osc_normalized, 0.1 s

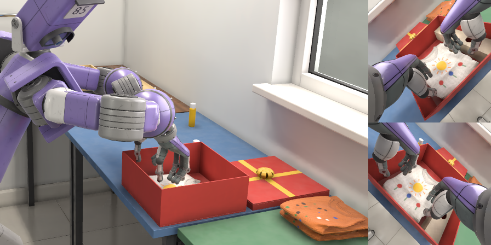R 407 -215 96, -21 -1 -98, 93 30 -21, 25, tips 15 29 124, 21 69 125, 4 68 125, -12 67 122. L 403 -82 97, -21 -1 -98, -96 21 20, 34, tips 15 -22 124, 21 -71 125, 4 -71 125, -13 -71 121. Base. Camera -182 -1581 753, 40 86 -32, 91 -40 6

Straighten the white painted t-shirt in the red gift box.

[0.027, 0.003, 0.064, 0.000, 0.000, 0.000, 0.30, 0.000, 0.000, 0.000, 0.000, 0.000, 0.000, 0.000, 0.000, 0.000, 0.000, 0.000, 0.000, 0.026, 0.000, 0.062, 0.000, 0.000, 0.000, 0.29, 0.000, 0.000, 0.000, 0.000, 0.000, 0.000, 0.000, 0.000, 0.000, 0.000, 0.000, 0.000, 0.000, 0.000, 0.000]
